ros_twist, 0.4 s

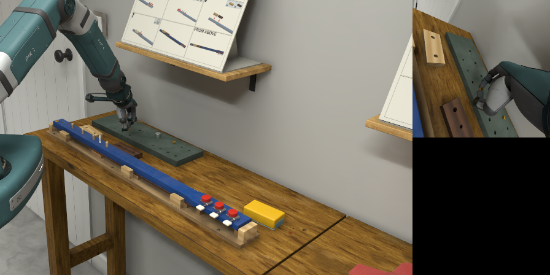R 275 633 926, 10 1 -99, 22 97 3, 1, tips 17 35 106, 19 56 107, 6 44 63. Base. Camera 486 -856 1547, 3 92 -39, 100 -1 5

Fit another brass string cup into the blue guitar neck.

twist: {linear: {x: -0.229, y: 0.054, z: 0.043}, angular: {x: 0.00, y: 0.01, z: 0.34}}
gripper: {position: 0.000}
thumb: {thumb_x: 0.000, thumb_y: 0.000, thumb_z: 0.000}
index: {index_x: 0.000, index_y: 0.000, index_z: 0.000}
middle: {middle_x: 0.000, middle_y: 0.000, middle_z: 0.000}
cmd_vel: {linear: {x: 0.000, y: 0.000}, angular: {z: 0.000}}
